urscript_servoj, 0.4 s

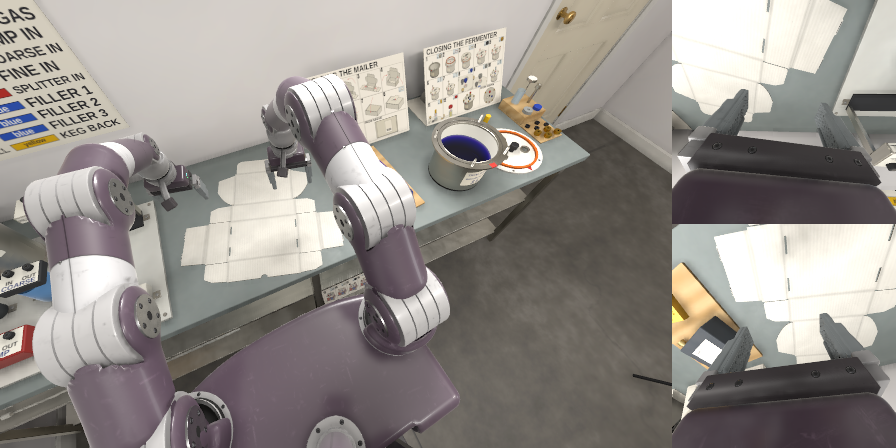R joints 0 45 14 74 0 48 17, 552 -185 201, -1 -1 -100, 28 96 -1, 94. L joints -8 56 6 62 3 44 -10, 636 103 208, 20 -6 -98, 28 96 -1, 94. Torso joints 795. Base. Head -29 58. Camera 7 -30 856, 45 -26 -85, -49 -87 0
servoj([-0.0055, 0.7839, 0.2414, 1.2855, -0.0048, 0.8353, 0.2919]) # right
rq_move(0) # right
servoj([-0.1393, 0.9698, 0.1068, 1.0886, 0.0471, 0.7642, -0.1723]) # left
rq_move(0) # left
set_torso([0.795])
set_base([0.000, 0.000, 0.0000])
set_head([-0.5075, 1.0200])

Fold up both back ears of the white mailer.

servoj([-0.0047, 0.7542, 0.2526, 1.3172, -0.0049, 0.8169, 0.2913]) # right
servoj([-0.1421, 0.9349, 0.1204, 1.1267, 0.0462, 0.7411, -0.1701]) # left
set_base([0.047, 0.022, -0.0894])
